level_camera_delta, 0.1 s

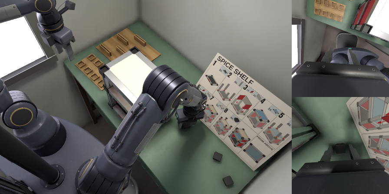R 185 941 447, 1 100 0, 98 -1 22, 52. L -287 601 563, 0 100 0, 81 0 -59, 48. Base. Camera 1746, 0 85 53, 100 0 0

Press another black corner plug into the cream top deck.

R500500500500500500460 L500500500 B500500500
